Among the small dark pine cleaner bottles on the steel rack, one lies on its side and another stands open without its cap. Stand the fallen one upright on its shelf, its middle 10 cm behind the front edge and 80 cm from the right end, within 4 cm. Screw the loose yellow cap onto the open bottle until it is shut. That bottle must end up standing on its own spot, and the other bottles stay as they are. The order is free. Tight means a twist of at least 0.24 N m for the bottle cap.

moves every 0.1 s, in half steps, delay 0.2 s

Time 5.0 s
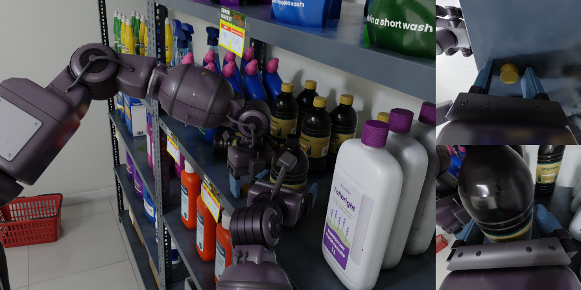C526 R543606425547506588588500453094e511659318 L522623446500600500595500532056e439556453

hold
R500500500
hold
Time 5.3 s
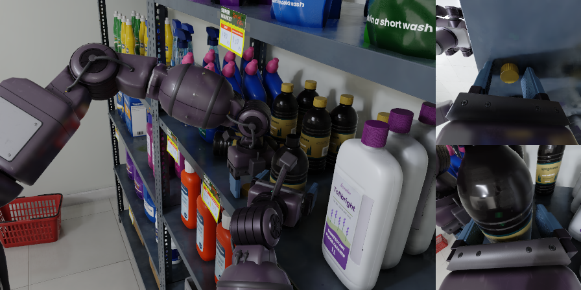C526 R543606424547506588588500453094e511659318 L522623446500600500595500532056e439556453

R500500500500500500493 L499500498500500500493
R500500500
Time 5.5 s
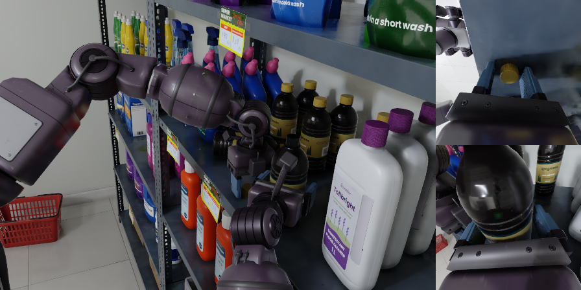C526 R543606425547506588588500453087e511659318 L522623446500600500595500532049e439556453

R500500500500500500493 L500500500500500500493
hold
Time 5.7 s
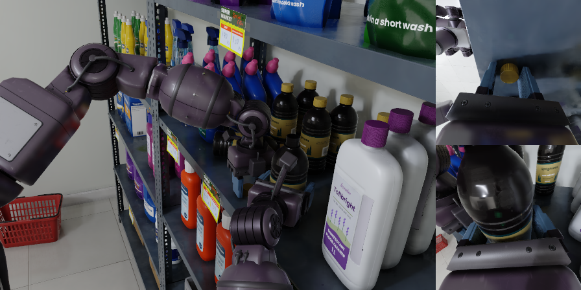C526 R543606424547506588588500453080e511659318 L522623446500600500595500532042e439556453

R500500500500500500493 L500500500500500500493
hold
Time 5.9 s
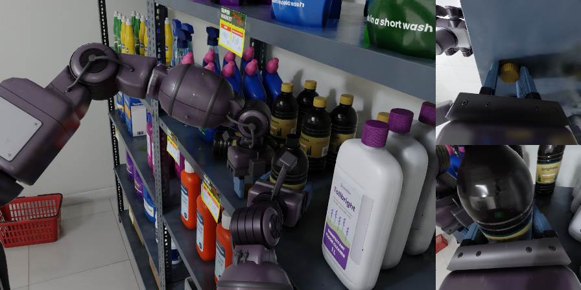C526 R543606424547506588588500453073e511659318 L522623446500600500595500532035e439556453

R500500500500500500493 L500500500500500500493
hold
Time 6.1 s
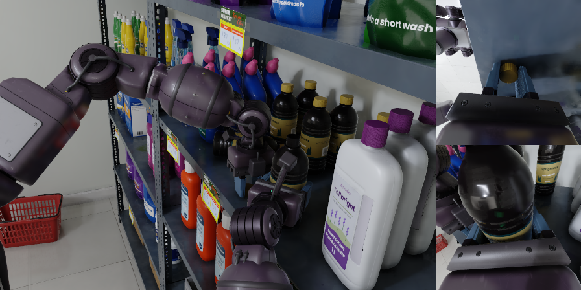C526 R543606425547506588588500453069e511659318 L522623446500600500595500532031e439556453

L500498500
R500494500 L500492500
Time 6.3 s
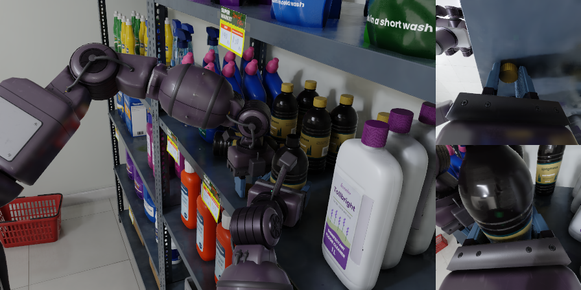C526 R543606425547506588588500453067e511659318 L522623446500600500595500532031e439556453

R500488500500500500493 L500480500
R500478500502500499504 L500466500
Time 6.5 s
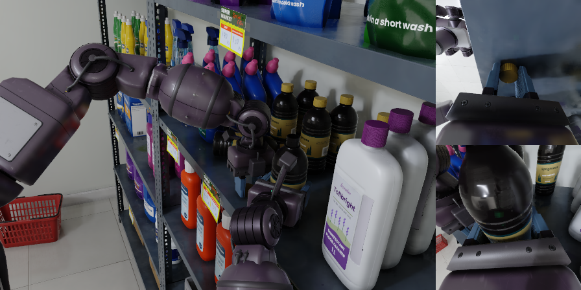C526 R543606425547506588588500453067e511659318 L522623446500600500595500532030e439556453

R497472499 L500456500
R497476499 L500462500
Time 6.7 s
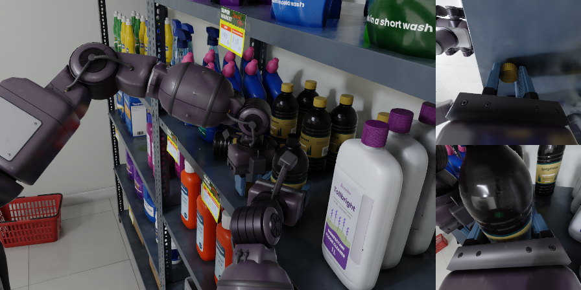C526 R543606425547507588588500453067e512658319 L522621446500600500595500532030e438556452

R499482498 L499474498
R502488499 L500488500
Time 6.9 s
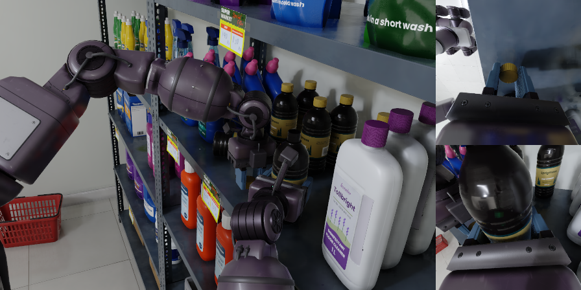C526 R543603425547506588588500453067e512657319 L522617446500600500595500532030e437554452

hold
hold
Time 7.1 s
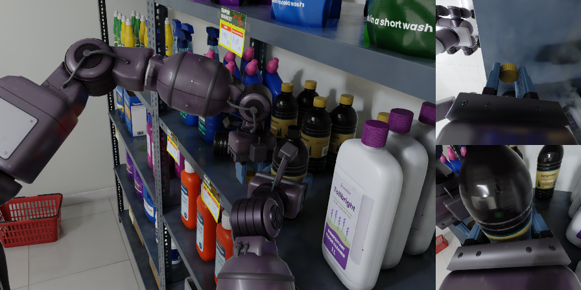C526 R543601425547506588588500453067e513656320 L522614446500600500595500532030e437554451

R497498499
hold
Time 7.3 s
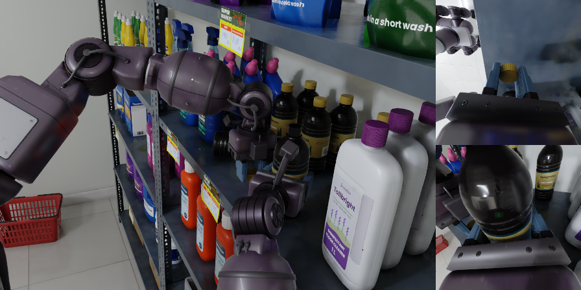C526 R543601425547506588588500453067e513655320 L522613446500600500595500532030e437553451

hold
hold
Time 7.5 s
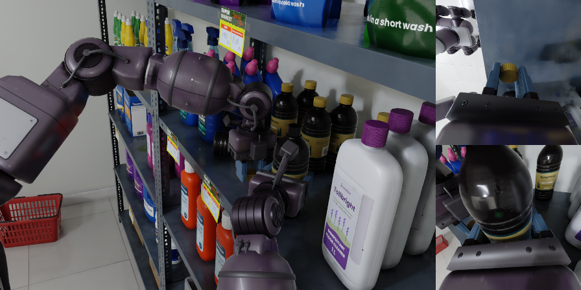C526 R543601425547506588588500453067e513655320 L522613446500600500595500532030e437553451

R491498496500498500500 L491498496500498500500
R479498492500496500500 L480496493500496500500
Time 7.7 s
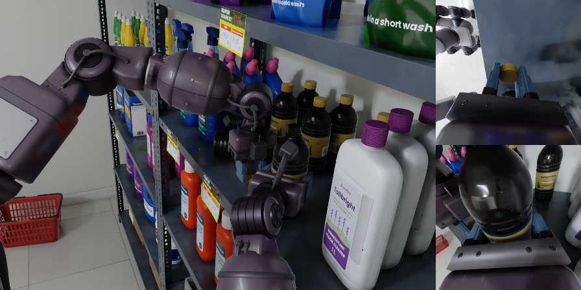C526 R543601425547506588588500453067e513655320 L522613446500600500595500532030e437553451

R460498487500492500500 L463492489500492500500
R442498481500488500500 L449490484500488500500
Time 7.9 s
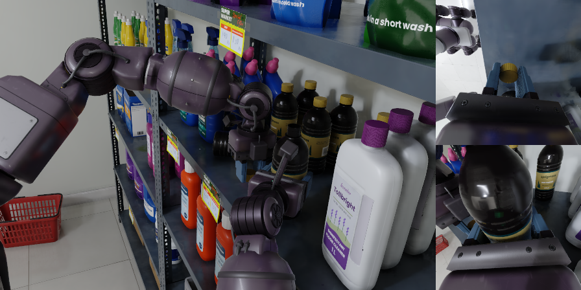C526 R542601424546506588589500453067e513655320 L522613446499600500595501532030e436553451

R425498475500484500500 L431488478500486500500
R412500469500482500500 L419482474500484500500
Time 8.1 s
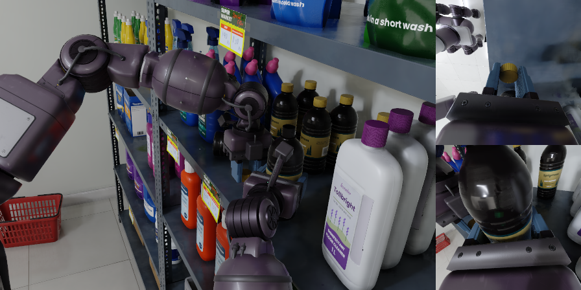C526 R538601423544506590590500456067e512656319 L518613445500600500594500535030e433551452

R405502470500480500500 L416474473500482500500e425480523
R406506475500478500500 L422462474500482500500e429484521
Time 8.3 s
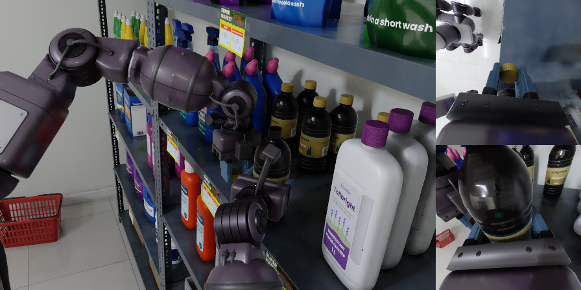C526 R531601421539506592592500461067e512659317 L511611442500600500592500540030e427548454

R414516488500474500500 L434448479498482501500
R425528498500472500500 L447436481498482501500
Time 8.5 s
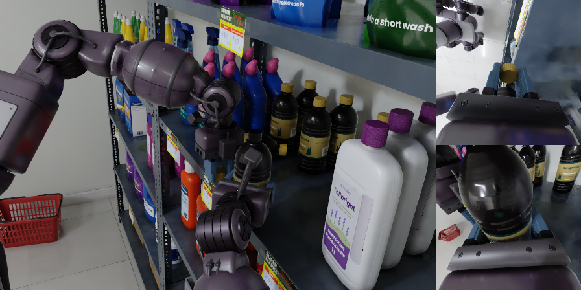C526 R520601417532506594595500468067e511661315 L502609439500600500589500546030e419546456

R436542515500470500500 L458426481501482502500
R447554529500470500500 L468422482501484502500
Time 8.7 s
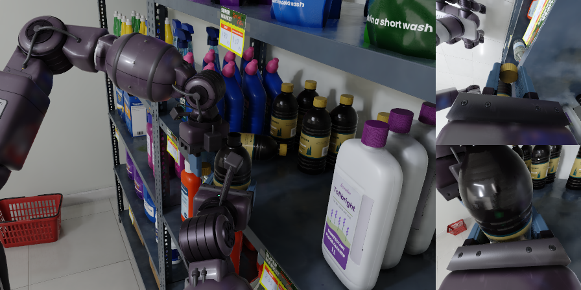C526 R511602416524506597597500476067e510663313 L495604437500600500586500552030e412543457

R454562539500468500500 L482434481500486500500
R457564542500468500500 L493454476500488500500
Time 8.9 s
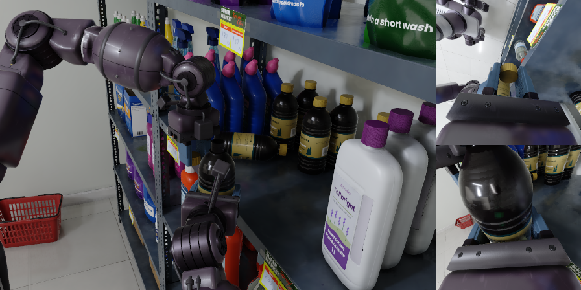C526 R504607417513506599599500487067e509666312 L490596435500600500582500557030e407541457

R466556537500472500500 L503476470500492500500
R475546529500478500500 L510494466500492500500
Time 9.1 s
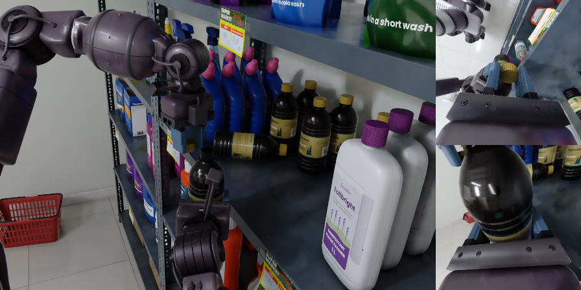C526 R500612420504506600600500495067e508668311 L488590433500600500579500561030e404539455

R482532520500484500500 L515506470500494500500
R489518513500490500500 L515512475
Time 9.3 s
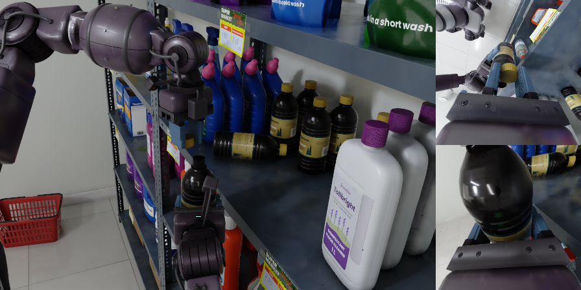C526 R494620425491506599600500509067e508669310 L488585430500600500577500564030e404537453

R496508505 L510512482500498500500
R498502501 L506508487
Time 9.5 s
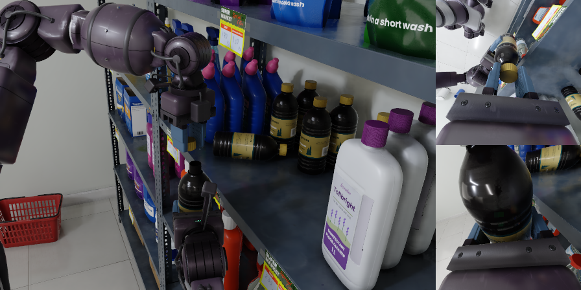C526 R492624427484506599599500516067e508668310 L489586426500600500575500566030e406536451

hold
hold
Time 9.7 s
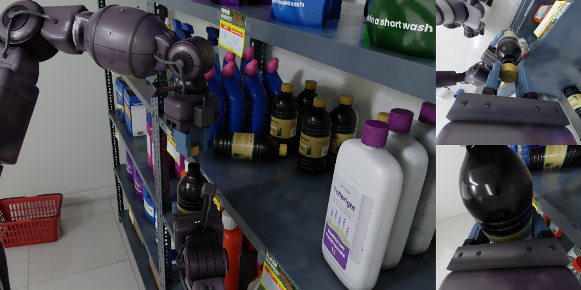C526 R492625428483506598598500517067e508668310 L491587425500600500575500567030e408536450

hold
L502504499
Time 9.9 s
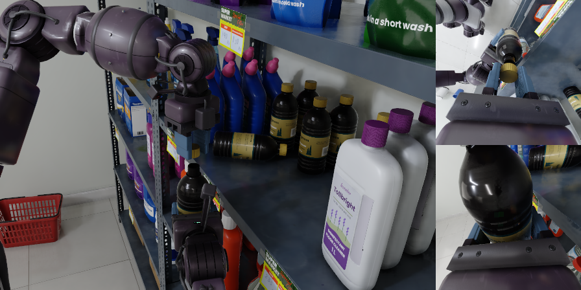C526 R492625428483506598598500517067e508668310 L491588424500600500574500567030e409536450

L503510498
L503516498
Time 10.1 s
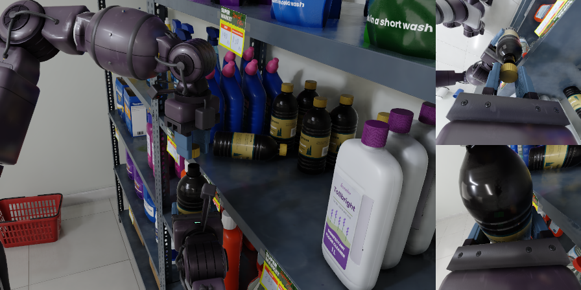C526 R492625428483506598598500517067e508668310 L491588424500600500574500567030e409536450

L503522498
L503524498
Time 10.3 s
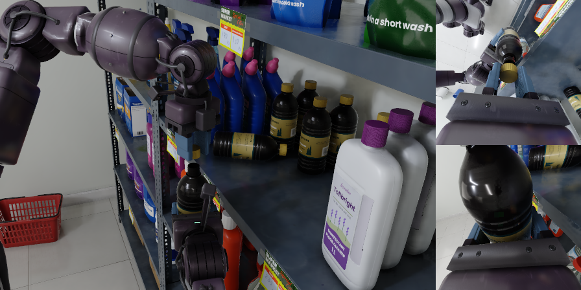C526 R492625428483506598598500517067e508668310 L491588423500600500574500567030e409536450

L501522497e503500498
L499520498e503500498
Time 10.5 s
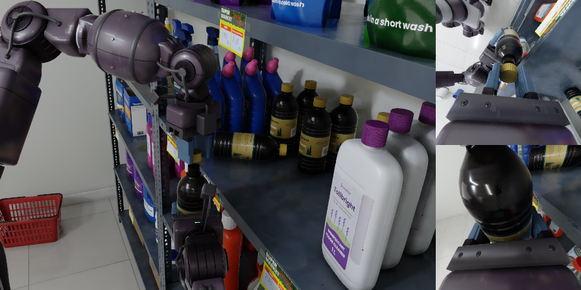C526 R492625428483506598599500517067e508668310 L492590423500600500574500567030e410536450

L499520498e503502501
Re506490499 L500520500e504504502
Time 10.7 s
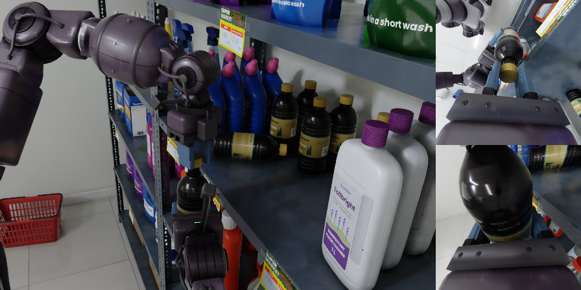C526 R492625428483506598599500517067e508668310 L492593423500600500574500567030e411537450

L500520500498504501500
L499518498498522501500
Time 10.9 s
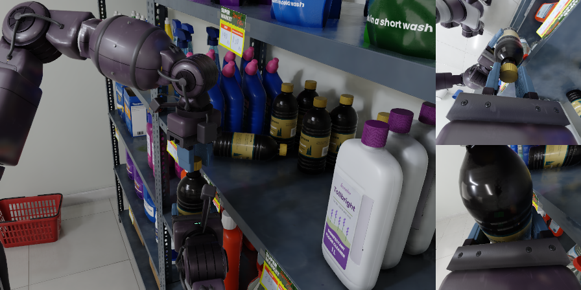C526 R492626428483506598598500517067e508669310 L492594423500600501574499567030e411537450

L497516499498548501500
R497486499502498499500 L497516499497578502500
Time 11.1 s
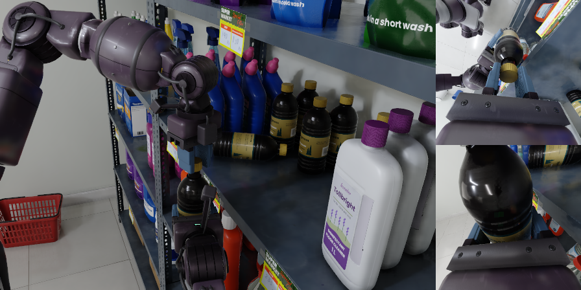C526 R492626428483507598599500517067e509668309 L492595423500600501575499566030e411537450

L500518500497600502500
L501508502497608499504e506528526
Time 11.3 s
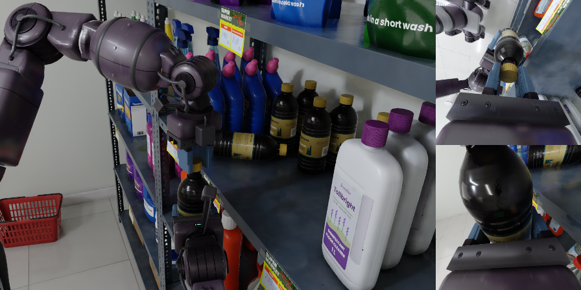C526 R492626428483506598599501517067e509668309 L492595423500600501585499553030e411538451

R498498501 L500506500499610498500e506524522
L499504498499612498500
